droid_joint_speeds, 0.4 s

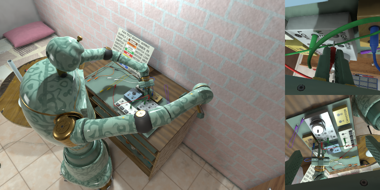R joints 113 17 -108 35 -90 124 39, 594 -182 1178, -18 35 -92, -89 -46 0, 110. L joints 67 37 -80 68 135 -64 -57, 551 138 894, 5 -71 -70, 100 8 -1, 10. Torso joints 369. Base. Camera 207 -653 1948, 22 60 -77, 96 -26 7

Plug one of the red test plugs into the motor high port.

[0.00, 0.00, 0.00, 0.00, 0.00, 0.00, 0.00, 0.00, -0.01, -0.01, 0.00, -0.01, 0.00, 0.00, -0.01, 1.00, 0.000, 0.000, 0.000, 0.000]
